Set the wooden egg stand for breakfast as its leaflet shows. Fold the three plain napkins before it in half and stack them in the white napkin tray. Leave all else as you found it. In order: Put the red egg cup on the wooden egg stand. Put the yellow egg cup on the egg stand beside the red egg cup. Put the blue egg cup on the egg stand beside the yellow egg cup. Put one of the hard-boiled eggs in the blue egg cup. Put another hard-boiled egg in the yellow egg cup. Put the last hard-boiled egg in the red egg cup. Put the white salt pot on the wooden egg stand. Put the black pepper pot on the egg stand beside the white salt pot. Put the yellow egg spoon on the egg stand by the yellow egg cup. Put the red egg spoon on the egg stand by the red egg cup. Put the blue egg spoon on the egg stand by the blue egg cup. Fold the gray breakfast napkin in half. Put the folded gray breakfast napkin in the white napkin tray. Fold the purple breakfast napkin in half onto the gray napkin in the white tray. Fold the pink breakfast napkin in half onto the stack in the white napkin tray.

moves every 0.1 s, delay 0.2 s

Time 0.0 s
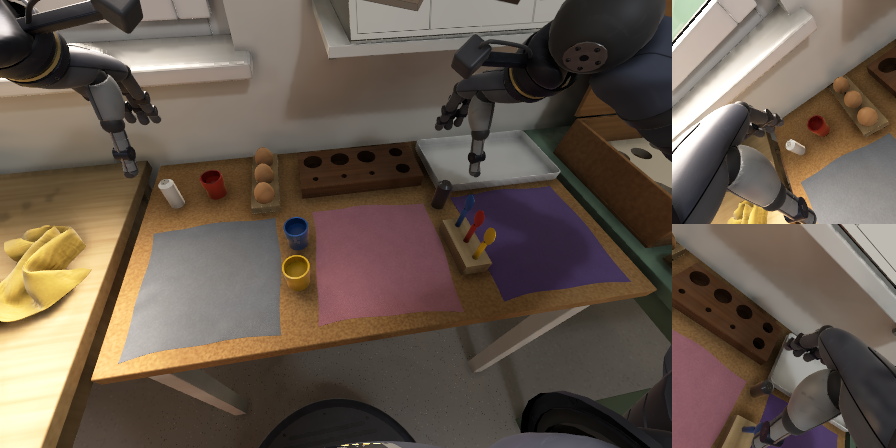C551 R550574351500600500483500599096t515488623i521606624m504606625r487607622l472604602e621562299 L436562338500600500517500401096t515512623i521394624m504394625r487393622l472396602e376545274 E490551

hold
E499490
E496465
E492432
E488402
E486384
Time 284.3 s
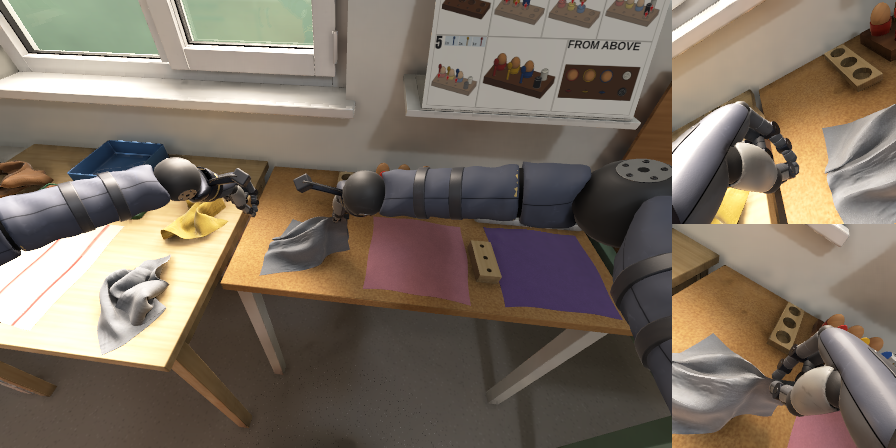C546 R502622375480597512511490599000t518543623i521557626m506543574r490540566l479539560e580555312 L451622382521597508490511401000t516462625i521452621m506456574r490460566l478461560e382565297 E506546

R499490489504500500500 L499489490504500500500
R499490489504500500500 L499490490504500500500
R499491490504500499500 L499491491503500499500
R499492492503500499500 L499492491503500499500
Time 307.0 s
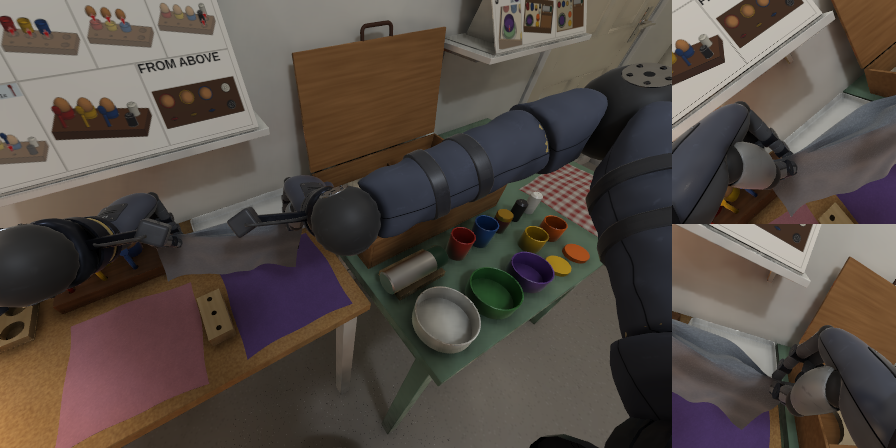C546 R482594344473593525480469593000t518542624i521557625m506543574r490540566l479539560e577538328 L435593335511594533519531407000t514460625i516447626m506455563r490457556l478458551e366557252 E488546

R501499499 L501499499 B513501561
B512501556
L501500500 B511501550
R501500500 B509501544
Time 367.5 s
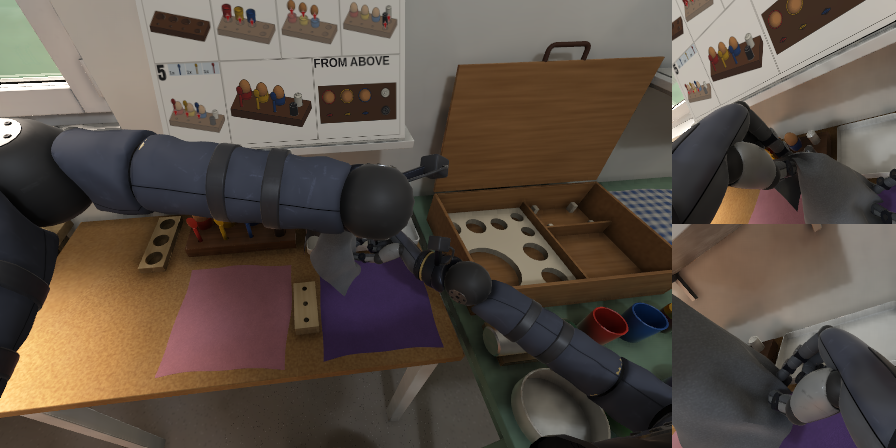C546 R513624352409541509507494600005t515532624i515561626m506544574r490540566l479539560e612613268 L497585346491594534547534419000t513460625i516447626m506455563r490457556l478458551e433542308 E488546

hold
hold
hold
hold
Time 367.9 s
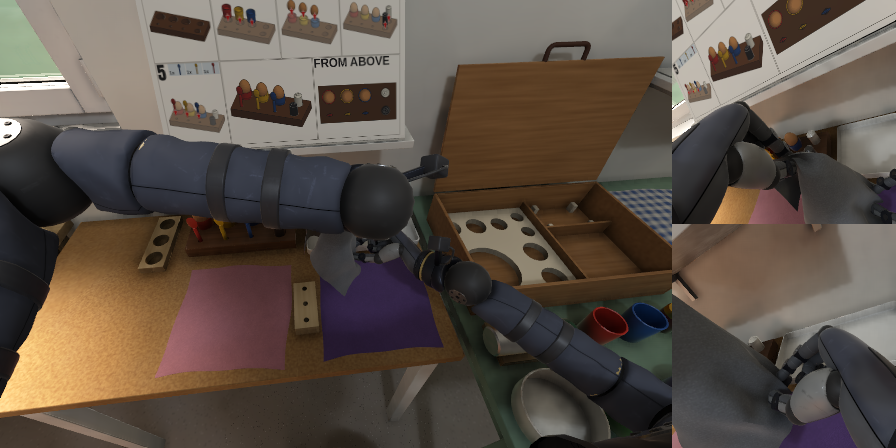C546 R513624352409541509507494600005t515532624i515561626m506544574r490540566l479539560e612613268 L497585346491594534547534419000t513460625i516447626m506455563r490457556l478458551e433542308 E488546

hold
hold
hold
R499500501t500504500i501495500
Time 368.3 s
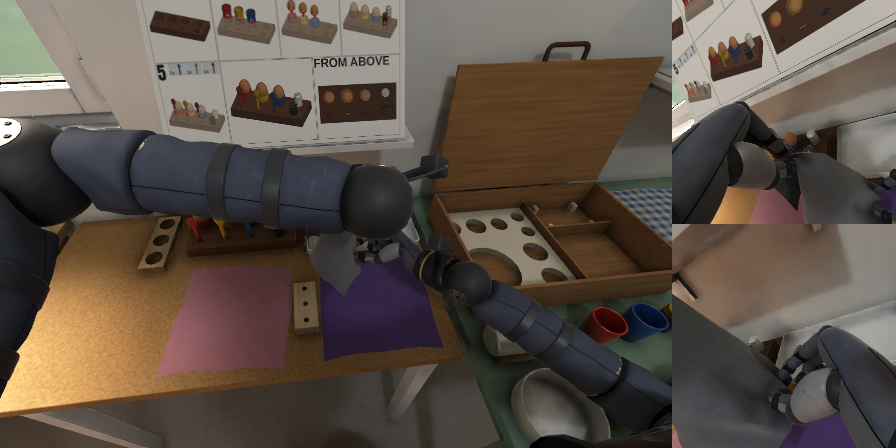C546 R513624352409541509507494600005t515532624i515561626m506544574r490540566l479539560e612613268 L497585346491594534547534419000t513460625i516447626m506455563r490457556l478458551e433542308 E488546

R497501502t500505500
R497501502i501494500
R497502502t500504500i500494500
R497502502t500504500i500494500
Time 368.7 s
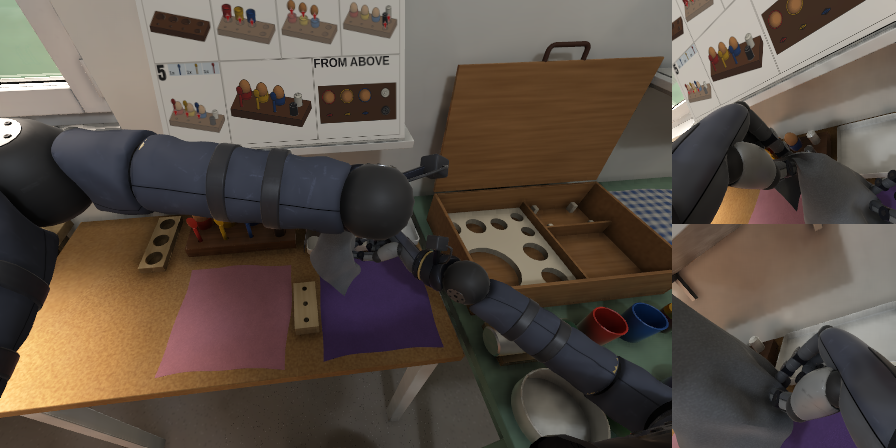C546 R512624353409541509507494600000t515536624i516556626m506544574r490540566l479539560e611613268 L497585346491594534547534419000t513460625i516447626m506455563r490457556l478458551e433542308 E488546

R497501502t500504500i501494499
Rt500505500i501494498
R499500501t500506500
R499500500i500497499
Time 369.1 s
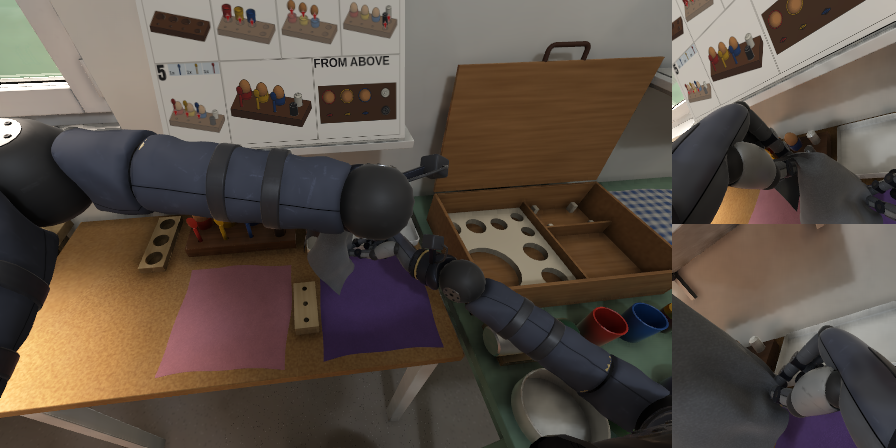C546 R511624354409541509507494600000t515538625i516553626m506544574r490540566l479539560e610614269 L497585346491594534547534419000t513460625i516447626m506455563r490457556l478458551e433542308 E488546

Rt501511496i502490497m500500499r500501499l500501499
Rt502519492i503481492m500500497r500500497l500500497
R500500500t503524489i505475489
Rm500500497r500500497l501500497
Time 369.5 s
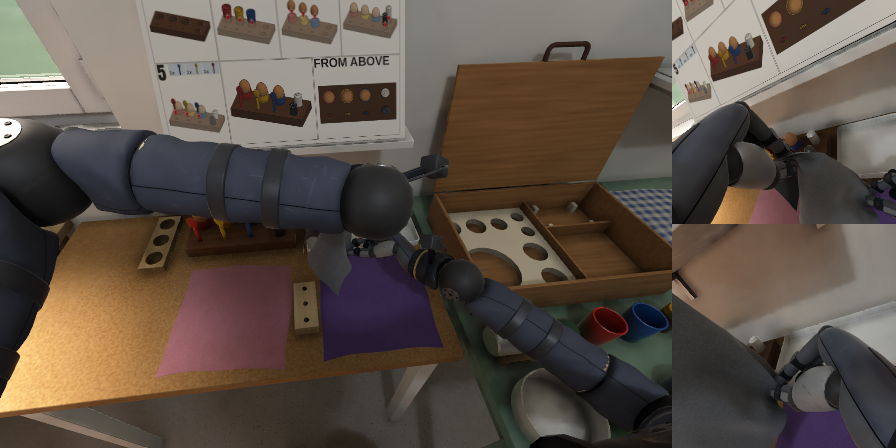C546 R511624354409541509507494600000t516539625i518552626m506544573r490540565l479539559e610614269 L497585346491594534547534419000t513460625i516447626m506455563r490457556l478458551e433542308 E488546

Rm500500497r500500497l501501497
Rm500500497r500500497
Rm500500497r500500497l500500498
Rm500500497r500500497l500500498
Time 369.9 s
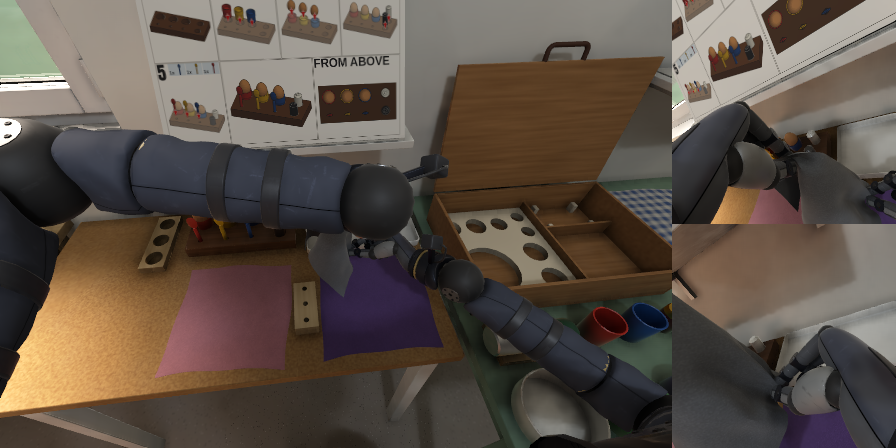C546 R511625354409541509507494600000t514539625i517551626m506544569r490540561l479540555e610614269 L497585346491594534547534419000t513460625i516447626m506455563r490457556l478458551e433542308 E488546

Rm500500497l500500498
Rm500500497r500501498l500501498
Rm500500497
Rm500501498l500501499
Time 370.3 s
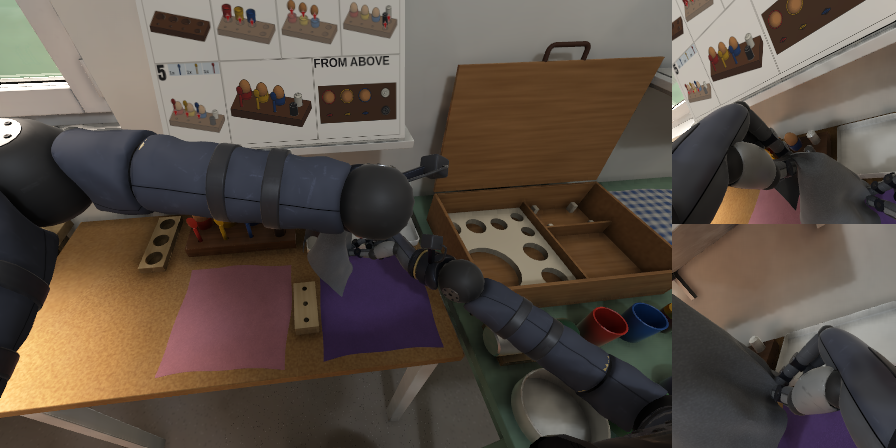C546 R511625354409541509507494600000t514539625i517551626m506544565r491540558l479540552e610614269 L497585346491594534547534419000t513460625i516447626m506455563r490457556l478458551e433542308 E488546

Rr499501499l500501499
Rm500501499
Rr499501499
Rr500502499
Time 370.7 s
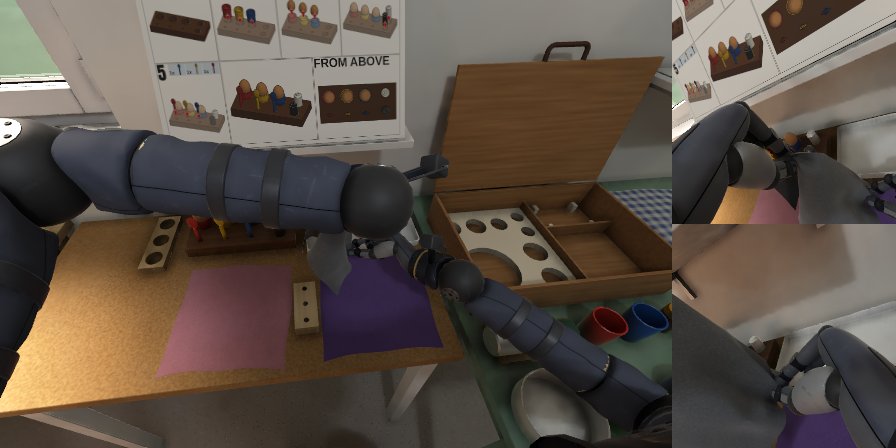C546 R511625354409541509507494600000t514539625i517551626m506545563r490541557l478541551e610614269 L497585346491594534547534419000t513460625i516447626m506455563r490457556l478458551e433542308 E488546

hold
hold
hold
hold
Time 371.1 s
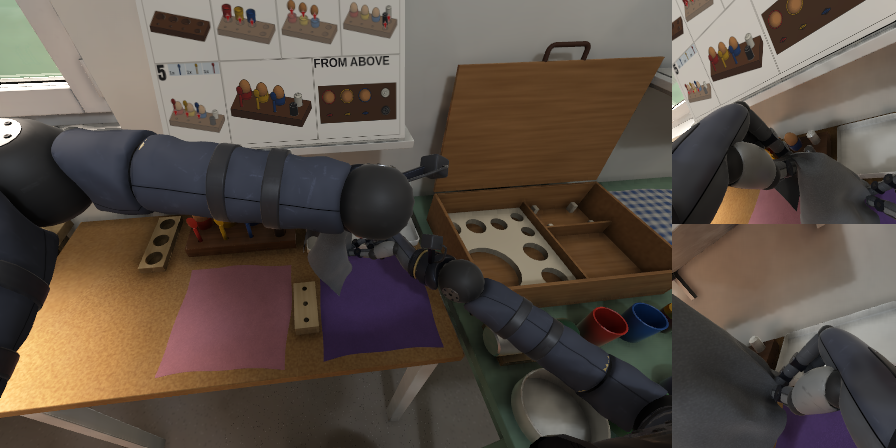C546 R511625354409541509507494600000t514539625i517551626m506545563r490543556l478541551e610614269 L497585346491594534547534419000t513460625i516447626m506455563r490457556l478458551e433542308 E488546

hold
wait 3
R501500500500500499500 L500501500e501494499
R502500501500500498500 Le500495499
R503499501501500498500 L499501500500501500500
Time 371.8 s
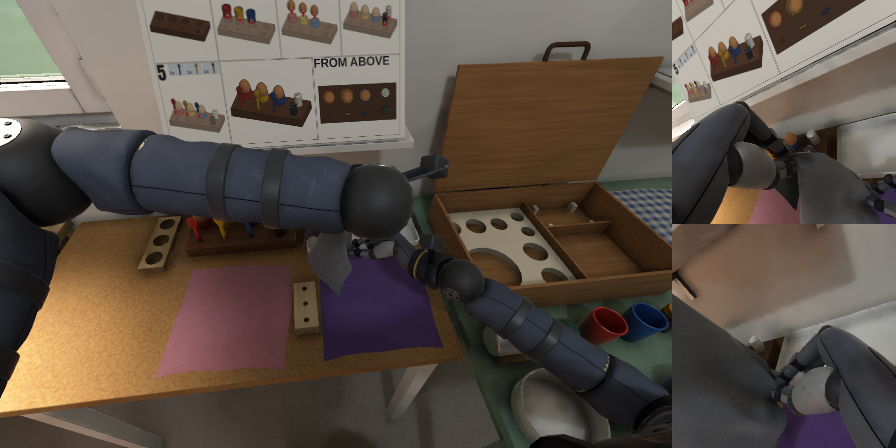C546 R511625354409541509507494600000t514539625i517551626m506545563r490543556l478541551e610614269 L497586346491594534547534419000t513460625i516447626m506455563r490457556l478458551e433541308 E488546

R505499501501500497500 L499502501500502499500
R507499502501499495500 L499503501500502499500
R508499502501499493500 L499503501499502499500
R509499502501500493500 L498504502499503498500
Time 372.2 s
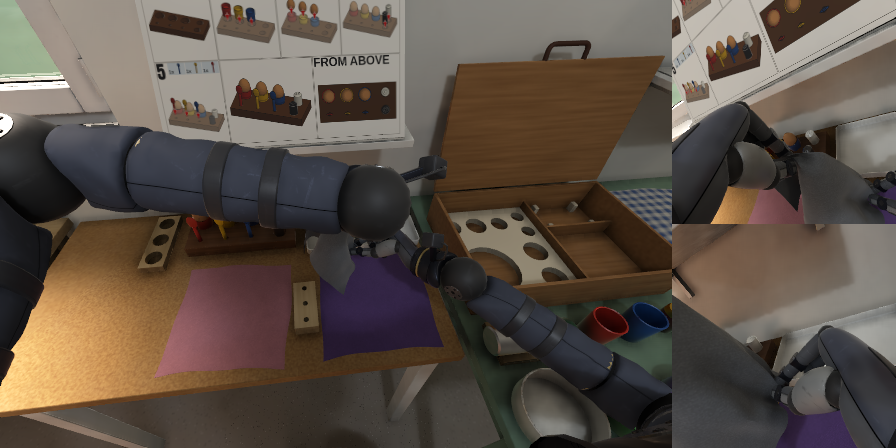C546 R513624355411545509506492600000t514539625i517551626m506545563r490543556l478541551e612612270 L497586346492594534546534418000t513460625i516447626m506455563r490457556l478458551e432541308 E488546

R510498503501500492500 L498505502499504498500
R511498503501499491500 L498505502499504499500
R511498503501499492500 L499505502500503498500
R510498503501499492500 L499506502500503498500
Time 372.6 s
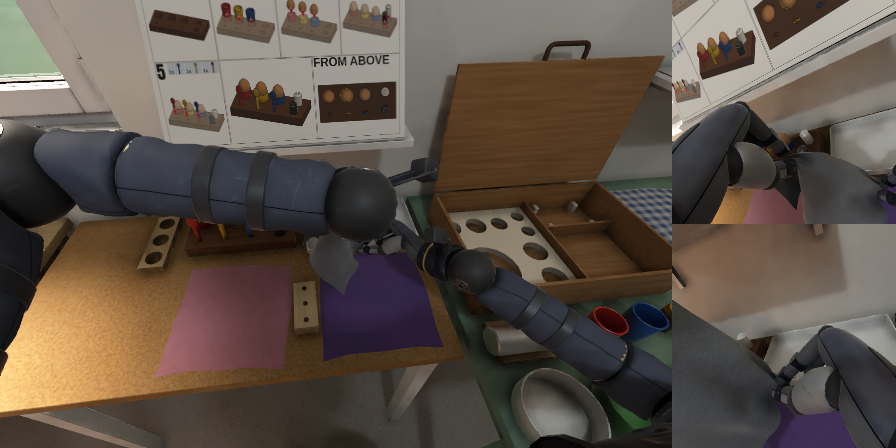C546 R517624356417555509504490599000t514539625i517551626m506545563r490543556l478541551e615607273 L496588347496594533542531415000t514460625i516447626m506455563r490457556l478458551e429542307 E488546

R510497503501499492500 L499507502499504498500
R511497503501500492500 L498507502499504498500
R511497502501500492500 L497507502500503499500
R510495502501499492500 L498507502500503499500
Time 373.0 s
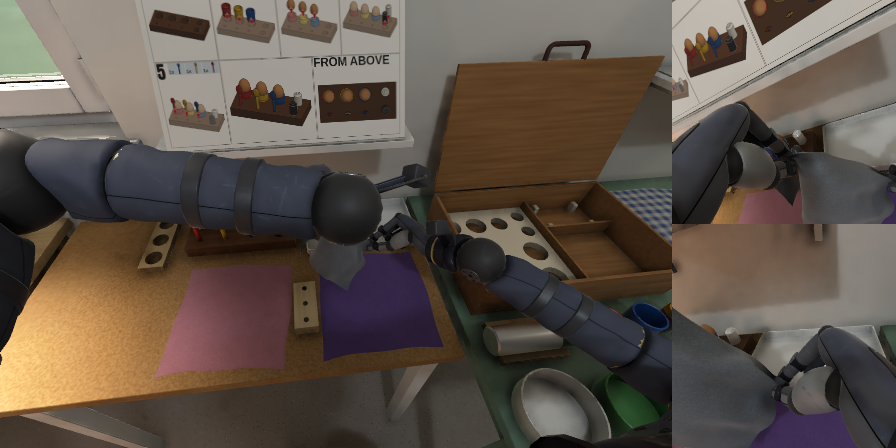C546 R522623357424565509502488599000t514539625i517552626m506545563r490543556l478541551e618602275 L496591348500595532539530413000t514460625i516447626m506455563r490457556l478458551e425544307 E488546

R510496502501499492500 L499508502499504498500
R510496502501499492500 L499508502499504498500
R510495503501499492500 L498508503499503498500
R510495503501499491500 L499508503499503498500
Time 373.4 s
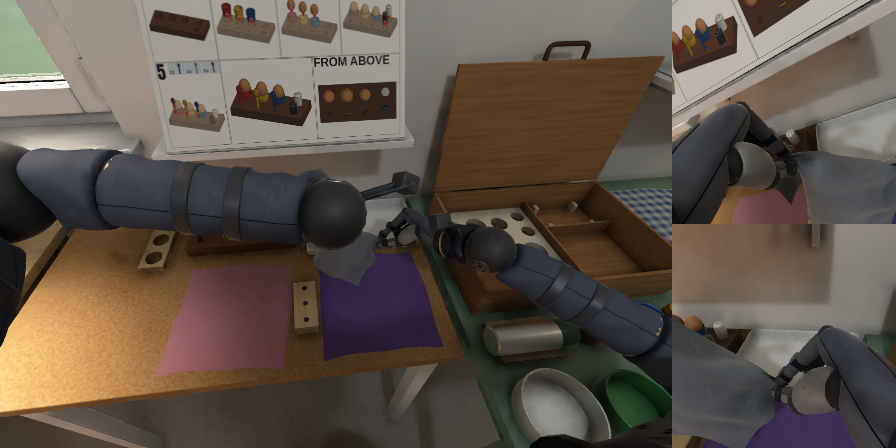C546 R527622358432573509499487599000t514539625i517552626m506545563r490543556l478541551e621597277 L495594349504595531535528410000t514460625i516447626m506455563r490457556l478458551e422547306 E488546

R509495502501500491500 L500509503500504498500e493501498
R509495502501500492500 L500510503500504499500e493501498
R509494502502499491500 L499510503499504499500e493506498
R509494502502499491500 L500510503499504498500e492508498
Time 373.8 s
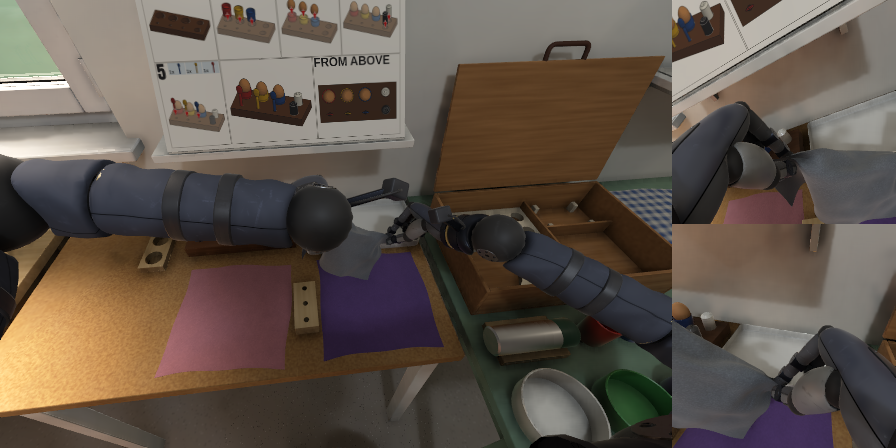C546 R532620359443581510497486599000t514539625i517552626m506545563r490543556l478541551e623592279 L495598350508595530530527408000t514460625i516447626m506455563r490457556l478458551e419548305 E488546

R508494502501499491500 L501510503499504498500
R508494502501499491500 L501511503499504498500
R508494502501499491500 L501511503500504498500
R508494502501499491500 L502511504500503498500
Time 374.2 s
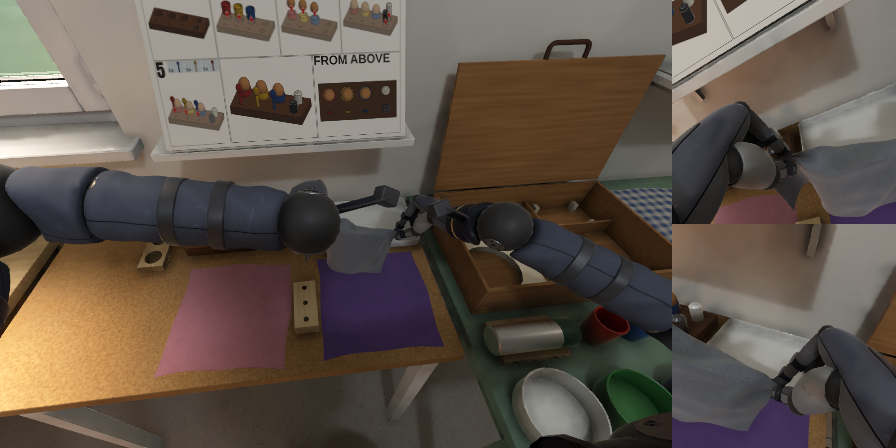C546 R536617360454588511493484598000t514540625i517552626m506545563r490543556l478541551e624588282 L496602352512595528525524406000t514460625i516447626m506455563r490457556l478458551e417551305 E488546

R507494502501500491500 L502510504499504498500
R506494502501500491500 L503510503499504498500
R506494502502499491500 L503510503500504498500
R506495501502499491500 L503509503500504498500
